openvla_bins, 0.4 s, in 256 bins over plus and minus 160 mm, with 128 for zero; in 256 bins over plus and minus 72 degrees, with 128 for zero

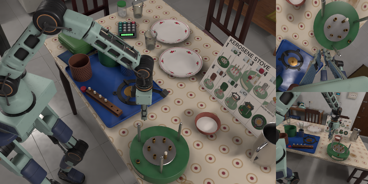R 27 94 1255, 2 65 76, -7 76 -64, 11. Base. Camera 1958, -2 -65 -76

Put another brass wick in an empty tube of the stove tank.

183 174 97 128 128 128 13 128 128 128
